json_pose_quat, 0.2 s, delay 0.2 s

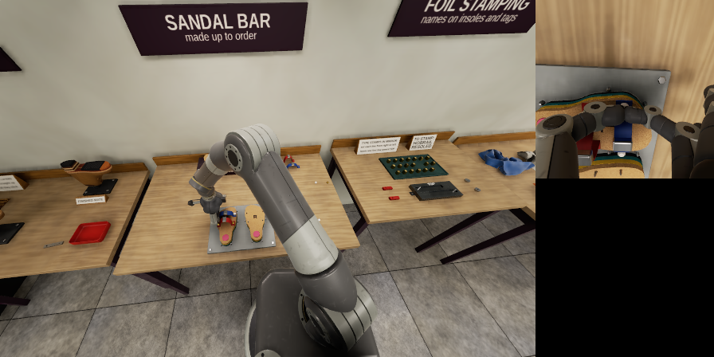R 478 408 876, 1 1 -100, 100 9 1, 0, tips 0 -11 154, 30 112 167, 0 8 156, -30 113 167. Base. Camera 15 153 1702, 65 -1 -76, -1 -100 0
{"arm": {"position": [0.478, 0.408, 0.876], "rotation": [0.002, 0.674, 0.739, 0.007], "gripper": 0.000, "thumb": [0.000, -0.011, 0.154], "index": [0.030, 0.112, 0.167], "middle": [0.000, 0.008, 0.156], "ring": [-0.030, 0.113, 0.167]}, "base": [0.000, 0.000, 0.000]}

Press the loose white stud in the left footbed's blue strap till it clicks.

{"arm": {"position": [0.478, 0.408, 0.882], "rotation": [0.001, 0.673, 0.740, 0.001], "gripper": 0.003, "thumb": [0.000, -0.018, 0.157], "index": [0.030, 0.119, 0.161], "middle": [0.000, 0.014, 0.160], "ring": [-0.030, 0.118, 0.163]}}
